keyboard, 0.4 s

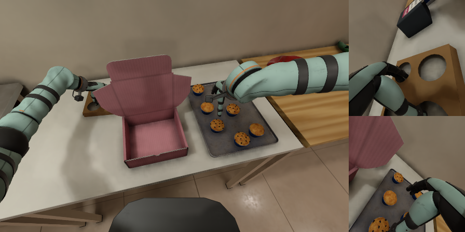R 149 410 358, 0 100 0, 0 0 100, 81, tips 13 -10 103, 20 89 104, 5 90 105. L -335 551 505, 0 100 0, -66 0 -75, 70, tips 13 2 105, 18 -81 106, 4 -81 105. Base. Head 0 50. Camera 574, 0 81 59, 100 0 0

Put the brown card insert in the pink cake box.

L> f6 x2 thumb 0 -3 0 index 0 2 0 middle 0 3 0
